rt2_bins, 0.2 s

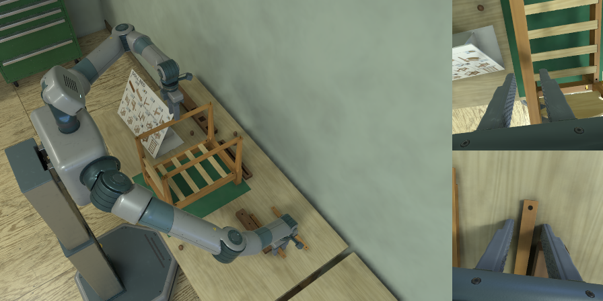R 623 -534 773, 0 0 -100, -100 0 0, 42. L 484 121 1173, 0 0 -100, 0 -100 0, 36. Base. Camera 13 -954 2448, 35 49 -80, 83 -56 2

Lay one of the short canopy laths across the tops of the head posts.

0 128 128 128 128 128 128 250 128 128 128 128 128 128 183 128 128 128
